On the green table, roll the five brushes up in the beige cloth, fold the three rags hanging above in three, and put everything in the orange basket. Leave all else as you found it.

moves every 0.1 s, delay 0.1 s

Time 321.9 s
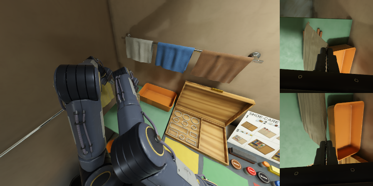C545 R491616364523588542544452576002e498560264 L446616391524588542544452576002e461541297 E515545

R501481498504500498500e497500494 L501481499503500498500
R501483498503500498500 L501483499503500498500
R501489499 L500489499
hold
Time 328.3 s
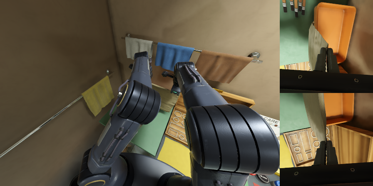C545 R557613360518593532547463580002e531542265 L512613386518593532546463581002e498550289 E515545

R506517500499500501500 L506518500499500501500
R504516498499500501500 L504516498499500501500
R502515498499500501500e498504508 L502515498
R501514497 L500514497499500500500
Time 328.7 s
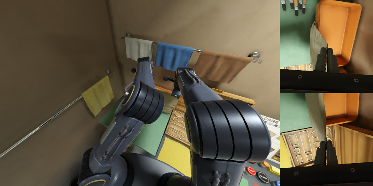C545 R560620360516594531547465581002e532543269 L515620386517594531547465581002e501552290 E515545

R499513496 L499513496
R498512495 L498512494
R497512493 L497512493
R495513490499500500500 L496513491
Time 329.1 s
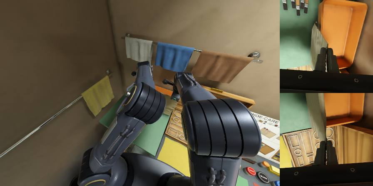C545 R559626359516594530547466581002e531543270 L514626384517594530547466582002e502553291 E515545

R493514488 L494513489499500501500
R492515486498500501500 L491514485
R490516483 L490516483498500501500
R489517481499500501500 L489517481498500501500
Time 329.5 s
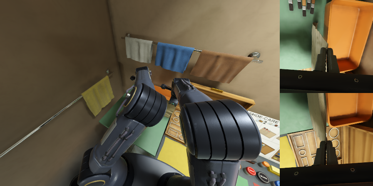C545 R557633354515595528547468582002e530543269 L511632380516594529547467582002e502552289 E515545

R488518479499500501500 L488519479e495495494
R488520479498500501500 L488520478498500501500e495495495
R487522477497500501500 L487522478497500502500
R486525476497500501500e491502498 L486524477497500502500e496497498
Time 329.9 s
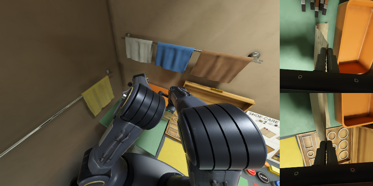C545 R552641346514595526548470583002e528543266 L507641372515595526548470583002e500550286 E515545

R486526475497500502500e491503499 L486526475497500502500e492495499
R485526474497500502500e493502500 L485526473497500502500
R485525474497500502500 L485526474498500502500
R485526474497500502500 L485527474498500502500
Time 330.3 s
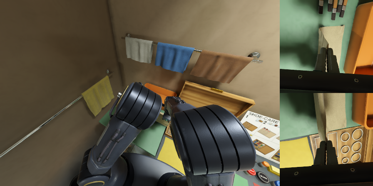C545 R546652335512597522548475584002e525544265 L501652361512597522548475584002e498549285 E515545

R485526474497500502500 L485526474497500502500
R486526474497500502500 L486526474497500501500
R486525474497500502500 L486525475497500501500
R486524475497500501500 L486524475497500502500
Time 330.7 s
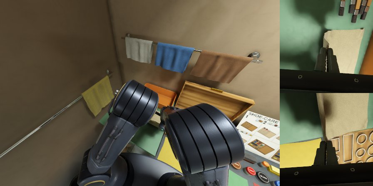C545 R540664325509598518549480585002e523545266 L495664351511598518549479585002e496548287 E515545

R487522477497500501500 L487522477497500502500
R488520480497500502500 L489519480497500502500
R489518481497500502500 L490518481497500502500
R491516483497500502500 L491516483497500501500
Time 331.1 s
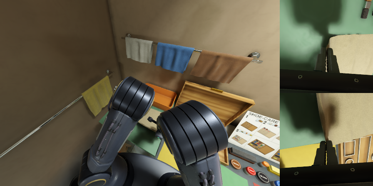C545 R535673316508599514549484586002e521547270 L490673342508599514549484585002e494549292 E515545

R491515484498500502500 L491516484497500501500
R491515484497500502500 L491514485497500502500
R492513485497500502500 L492513485498500502500
R492512485498500502500 L492512485498500501500
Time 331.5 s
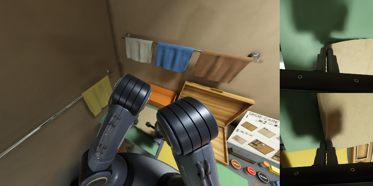C545 R531680309505599510550489586002e521549274 L486680335505599510550489586002e493550297 E515545

R492511486498500501500 L493511486498500501500
R493509487498500501500 L493509487498500501500
R494507488498500501500 L493507488498500501500
R494504489498500502500e498502501 L494504488498500501500
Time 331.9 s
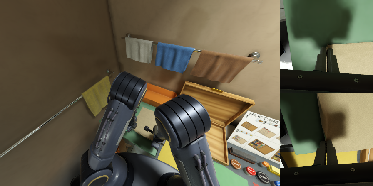C545 R528684304503600507550492586002e521551277 L483684330504600507550492586002e490552302 E515545

R494502489e497501498 L495502489
R495500490e499500498 L496501491499500501500
R496500492499500500500 L496500492
R498500496 L497500495
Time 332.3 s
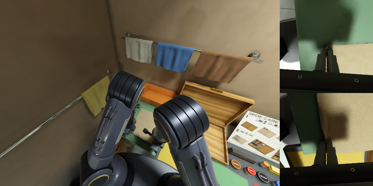C545 R525685300502600506550494586002e520551277 L481685326503600505550494586002e489551303 E515545

hold
hold
hold
Le497500501
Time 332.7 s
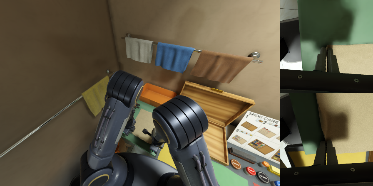C545 R525685300502600505550495586002e520551277 L480685325503600505550494587002e488551304 E515545

Le491498504
Le488498505
Le488498506
R500498499498500502500 L501498499497500501500e501500499
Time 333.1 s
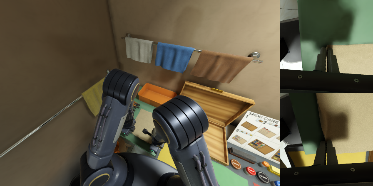C545 R525685300502600505550495586002e520551277 L480685325503600505550494586002e485551305 E515545

R501493500493500504500 L501493500492500504500e528504485
R502490501489499507500 L502490501489500507500e544510478
R502490501487500508500 L502490502487500508500e543514482
R501493501486500508500 L501493501487500508500e531517494
